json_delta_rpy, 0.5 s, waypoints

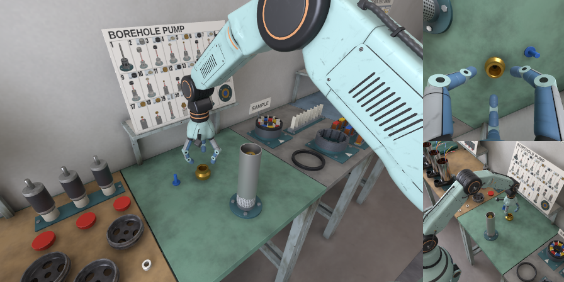R 575 18 896, -1 0 -100, 92 40 -1, 68, tips 0 -42 146, 36 21 147, -36 21 146. Base. Camera 75 308 1336, 70 -46 -55, -57 -82 -3

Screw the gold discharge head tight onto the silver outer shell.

{"arm": {"position": {"x": 5.1, "y": 0.3, "z": -75.2}, "rotation": {"roll": -0.2, "pitch": -0.6, "yaw": 6.8}, "thumb": {"thumb_x": 0.0, "thumb_y": 0.4, "thumb_z": 0.0}, "index": {"index_x": 0.5, "index_y": -0.8, "index_z": 0.2}, "middle": {"middle_x": -0.1, "middle_y": -0.5, "middle_z": 0.0}}, "base": {"forward": -0.1, "left": 0.0, "turn_left": 0.0}}
